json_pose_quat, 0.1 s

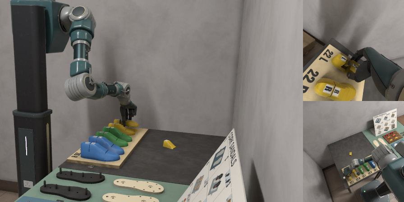R 275 -312 55, -1 -6 -100, 100 0 -1, 41, tips 15 17 125, 23 72 125, 6 74 125, -10 42 56, -22 41 52. Base. Camera -1208 -785 511, 95 22 -21, 23 -97 4
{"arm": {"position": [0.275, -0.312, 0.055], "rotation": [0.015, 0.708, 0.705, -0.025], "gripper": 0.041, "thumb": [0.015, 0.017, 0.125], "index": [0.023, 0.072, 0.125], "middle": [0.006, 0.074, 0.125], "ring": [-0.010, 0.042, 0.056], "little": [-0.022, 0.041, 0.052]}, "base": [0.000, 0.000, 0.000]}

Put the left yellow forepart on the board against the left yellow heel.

{"arm": {"position": [0.275, -0.312, 0.049], "rotation": [0.014, 0.708, 0.706, -0.024], "gripper": 0.026, "thumb": [0.018, 0.048, 0.116], "index": [0.022, 0.058, 0.122], "middle": [0.006, 0.060, 0.121], "little": [-0.021, 0.040, 0.052]}}
